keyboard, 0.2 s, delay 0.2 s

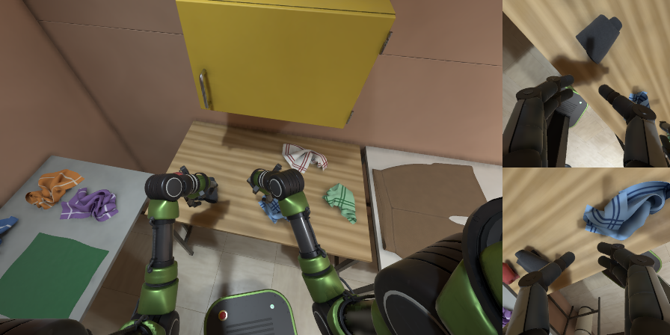R 35 713 393, -2 98 20, 77 15 -62, 33, tips 0 -26 146, 12 24 147, -12 25 147. L -174 704 372, -2 98 20, 81 -10 57, 36, tips 0 27 145, 12 -26 147, -12 -27 147. Base. Head -9 54. Camera 1654, 0 81 58, 100 0 0

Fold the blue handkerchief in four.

R> a1 x1 L> a1 B 2 25 -5.0
